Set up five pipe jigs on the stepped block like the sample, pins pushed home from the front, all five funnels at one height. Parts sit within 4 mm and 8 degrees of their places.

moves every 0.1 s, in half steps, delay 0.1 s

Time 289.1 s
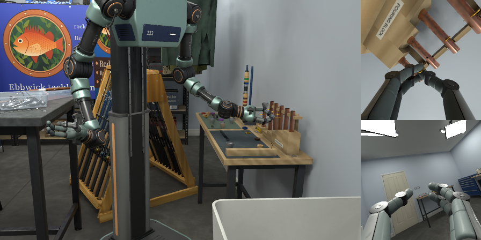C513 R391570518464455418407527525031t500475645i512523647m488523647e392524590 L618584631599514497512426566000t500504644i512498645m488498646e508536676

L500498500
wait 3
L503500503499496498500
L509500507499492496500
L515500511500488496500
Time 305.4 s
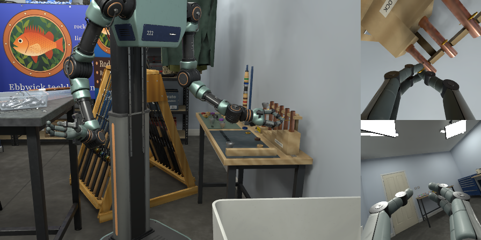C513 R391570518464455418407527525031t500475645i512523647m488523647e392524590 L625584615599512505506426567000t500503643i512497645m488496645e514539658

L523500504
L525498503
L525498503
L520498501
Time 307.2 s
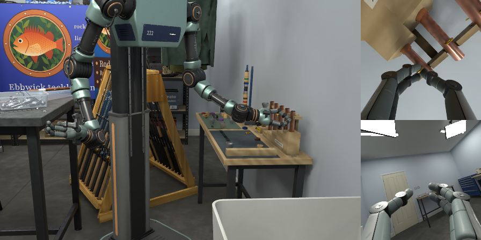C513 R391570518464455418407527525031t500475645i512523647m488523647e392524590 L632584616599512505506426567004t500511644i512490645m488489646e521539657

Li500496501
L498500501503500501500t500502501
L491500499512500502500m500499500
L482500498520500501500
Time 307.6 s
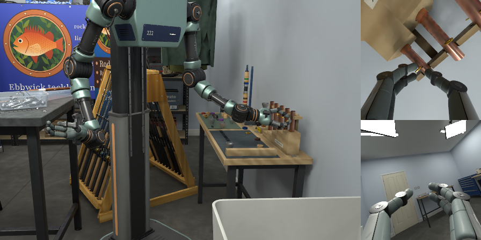C513 R391570518464455418407527525031t500475645i512523647m488523647e392524590 L632584616599512505506426566015t500517645i512485646m488484646e521539657

L477502496527500502500i500499500
L474504495534500504500
L480510497538500504500
L488516496538498504500
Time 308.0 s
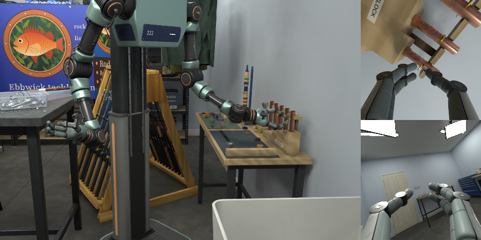C513 R391570518464455418407527525031t500475645i512523647m488523647e392524590 L628585615599513507508414551017t500517646i512484646m488484646e517539656

L492520497538498502500
L492522497538500502500
L497520497531500503500
L502516499527500502500
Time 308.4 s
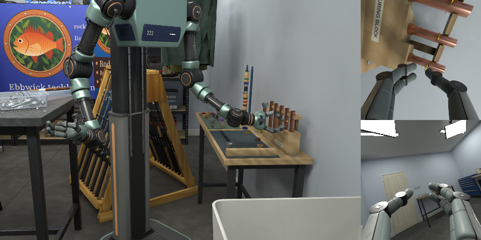C513 R391570518464455418407527525031t500475645i512523647m488523647e392524590 L626589615599512512509403523017t500517646i512484646m488484646e518539652

L508506503516500502500
L514498507
L513496510
L509496507
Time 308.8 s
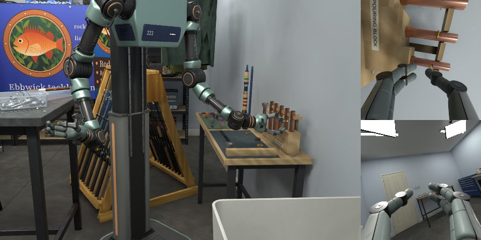C513 R391570518464455418407527525031t500475645i512523647m488523647e392524590 L627591615598512513510401511017t500517646i512484646m488484646e520539650

L504496505
L501498502
hold
hold
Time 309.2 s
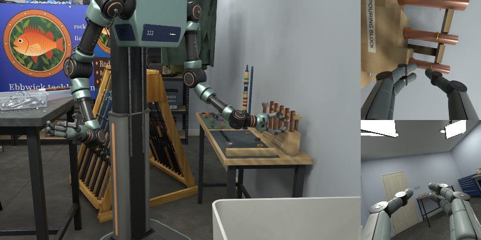C513 R391570518464455418407527525031t500475645i512523647m488523647e392524590 L628591616598512513510401511017t500517646i512484646m488484646e521539651

L491498499t500504500i500496500m500496500
L480500499t500513500i500488500m500487500
L466504501500498504500t500516500i500484500m500484500
L456506503498496512500
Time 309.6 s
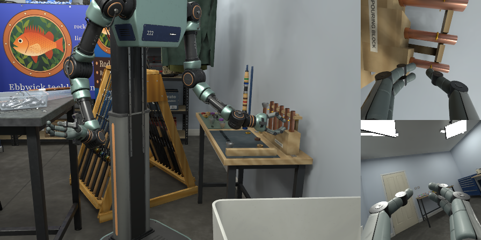C513 R391570518464455418407527525031t500475645i512523647m488523647e392524590 L627591616598512513511401511024t500521646i512480647m488480647e519539651

L453512506496494521500
L454516508494492528500
L455520507492492533500t500501500
L457520506493494535500
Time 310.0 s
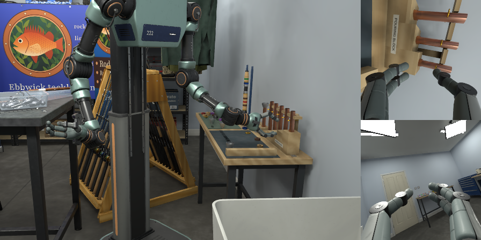C513 R391570518464455418407528525031t500475645i512523647m488523647e392524590 L615594617594530518528405516049t500534646i512467647m488467647e508539655

L459518506493496535500
L458516508493496535500
L459514510493496535500
L459514510493496535500
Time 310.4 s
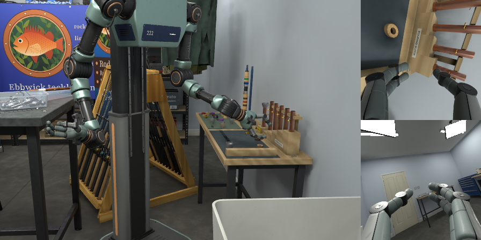C513 R391570518464455418407527525031t500475645i512523647m488523647e392524590 L606599619581555518551417522050t500534646i512467647m488467647e503539659

L459512510491498536500
L459510510491498536500
L459508510492498533500
L456504509493498535500
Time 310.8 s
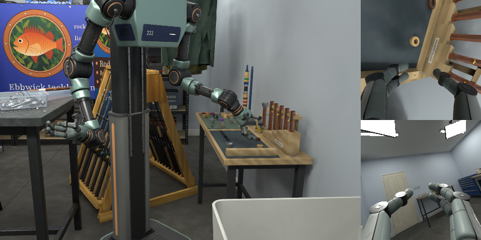C513 R391570518464455418407528525031t500475645i512523647m488523647e392524590 L597602621566574516569433527050t500534646i512467647m488467647e502538663

L456504509491500536500
L456504509491500536500
L452506508491500536500
L452508508493502535500
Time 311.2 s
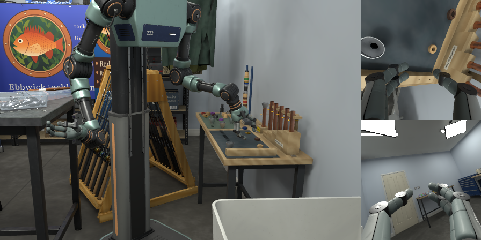C513 R391570518464455418407528525031t500475645i512523647m488523647e392524590 L587603622544589511584455531050t500534646i512467647m488467647e504537670

L452508508493502535500
L450510509491502536500
L451512511491502536500
L457510511493502531500
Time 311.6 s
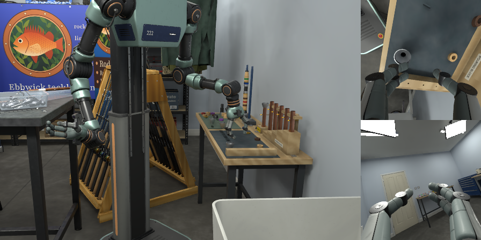C513 R391570518464455418407527525031t500475645i512523647m488523647e392524590 L574606624515599503594484531050t500534646i512467647m488467647e509536678

L467508509494500524500
L478504504498500516500
hold
hold
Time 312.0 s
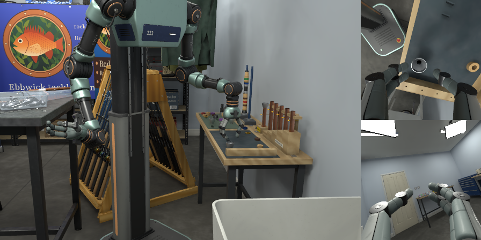C513 R391570518464455418407527525031t500475645i512523647m488523647e392524590 L567607626500600500595500531050t500534646i512467647m488467647e511535681

hold
hold
L500500500498500501500
hold
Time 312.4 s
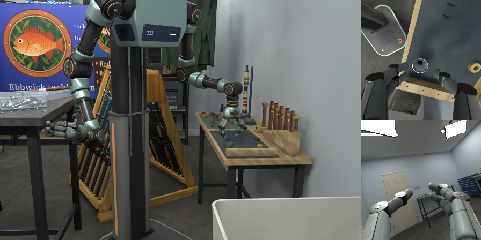C513 R391570518464455418407527525031t500475645i512523647m488523647e392524590 L567607626500600500595500531050t500534646i512467647m488467647e512535680

L501498502500500500500
L500498500
L500500500
L500506500
L500512500
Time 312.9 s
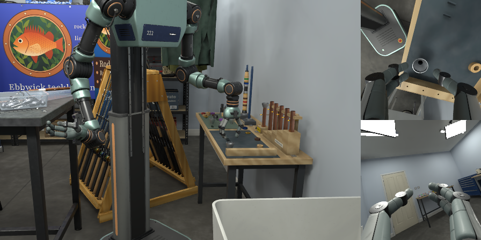C513 R391570518464455418407527525031t500475645i512523647m488523647e392524590 L567607626499600500595501531050t500534646i512467647m488467647e512535681

L499522498
L501530497
L501530497
L500524500
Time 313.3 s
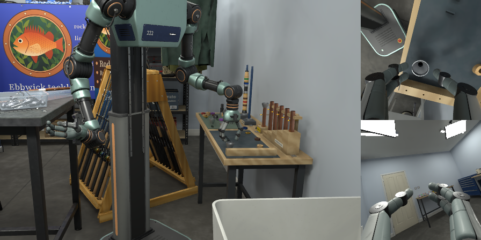C513 R391570518464455418407528525031t500475645i512523647m488523647e392524590 L567612626499600500595501531050t500534646i512467647m488467647e512535679

L500516500
L500508500
L500504500
hold
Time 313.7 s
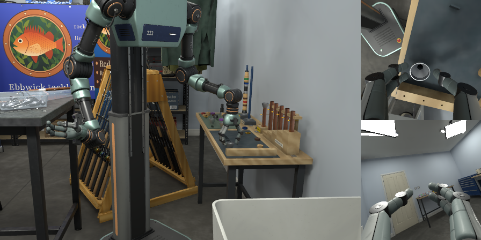C513 R391570518464455418407527525031t500475645i512523647m488523647e392524590 L567616626499600500595501531050t500534646i512467647m488467647e511536677

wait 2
Lt500495500i500505500m500505500
hold
Lt500495500i500505500m500505500
Lt500495500i500505500m500505500
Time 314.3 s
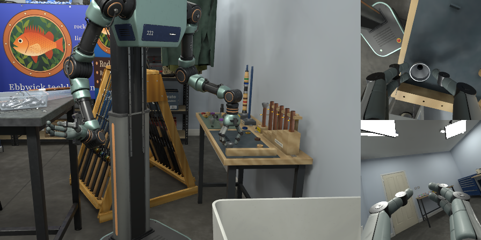C513 R391570518464455418407527525031t500475645i512523647m488523647e392524590 L567617626500600500595501531044t500531646i512470647m488470647e511536677

Lt500494500i500505500m500505500
Li500505500m500505500
Lt500499500i500501500m500505500
Lt500497499i500502500m500502500
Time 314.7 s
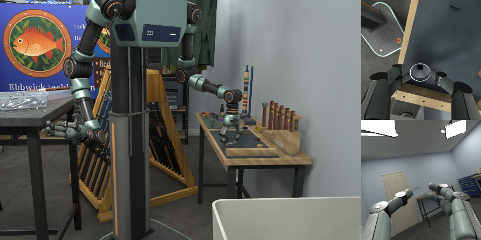C513 R391570518464455418407527525031t500475645i512523647m488523647e392524590 L567617626500600500595501531035t500526646i512474647m488475647e511536677

Lt500492498i500505499m500504499
Lt500488496i500508498m500507498
L500496500t500488496i500509497m500508497
L500488500t500488496i500510497m500509497
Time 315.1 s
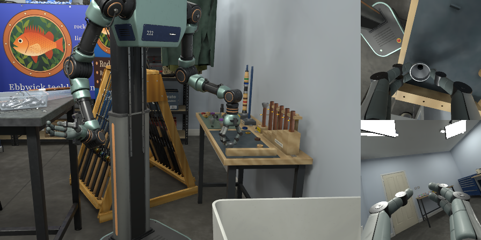C513 R391570518464455418407527525031t500475645i512523647m488523647e392524590 L567617626500600500595501531033t500525646i512474647m488475647e511536677

L502476499
L507460497
L524448490502498499500
L546442482502496499500
